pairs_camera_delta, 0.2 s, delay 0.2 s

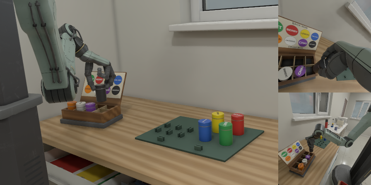R -165 -29 1445, 8 97 23, 91 -17 37, 37, tips 19 26 149, 31 81 150, 8 81 149, -14 51 67. Base. Camera 1274, -8 -97 -23

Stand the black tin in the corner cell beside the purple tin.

position x=-10 y=+7 z=+14 rotation rx=+0.4 ry=-0.2 rz=+0.2 grip=-15 thumb thumb_x=+2 thumb_y=+17 thumb_z=-4 index index_x=-2 index_y=-11 index_z=-3 middle middle_x=+0 middle_y=-5 middle_z=-2 ring ring_x=+0 ring_y=+0 ring_z=+1 | base forward=+0 left=+0 turn_left=+0.0
